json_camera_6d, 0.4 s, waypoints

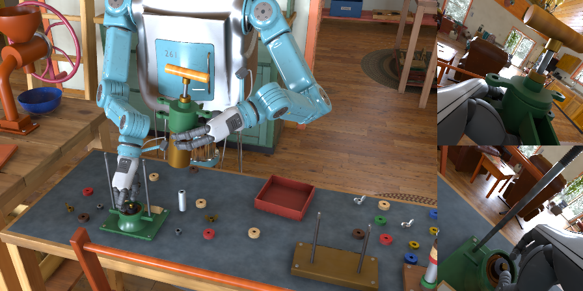R -244 165 1138, 0 86 50, -29 48 -83, 12, tips 17 27 108, 17 65 108, 7 43 68. L -82 -31 945, -92 15 36, 24 -52 82, 46, tips 14 -17 124, 23 -77 125, 6 -79 125. Base. Camera 788, 0 -86 -51
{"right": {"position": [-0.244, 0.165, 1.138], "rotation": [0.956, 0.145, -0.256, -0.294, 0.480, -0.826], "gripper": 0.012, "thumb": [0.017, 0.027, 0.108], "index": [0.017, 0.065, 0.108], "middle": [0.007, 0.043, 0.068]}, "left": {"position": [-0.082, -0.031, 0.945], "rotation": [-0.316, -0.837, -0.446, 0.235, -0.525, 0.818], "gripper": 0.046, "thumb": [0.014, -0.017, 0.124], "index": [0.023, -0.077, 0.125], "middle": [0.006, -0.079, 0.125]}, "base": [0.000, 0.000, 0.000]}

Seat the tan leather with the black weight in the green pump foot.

{"right": {"position": [-0.244, 0.162, 1.138], "rotation": [0.956, 0.145, -0.256, -0.294, 0.479, -0.827], "gripper": 0.013, "thumb": [0.017, 0.028, 0.106], "index": [0.017, 0.067, 0.108], "middle": [0.006, 0.043, 0.074]}, "left": {"position": [-0.082, -0.033, 0.945], "rotation": [-0.342, -0.833, -0.435, 0.222, -0.521, 0.824], "gripper": 0.031, "thumb": [0.022, -0.058, 0.110], "index": [0.021, -0.055, 0.120], "middle": [0.005, -0.057, 0.117]}, "base": [0.000, 0.000, 0.000]}
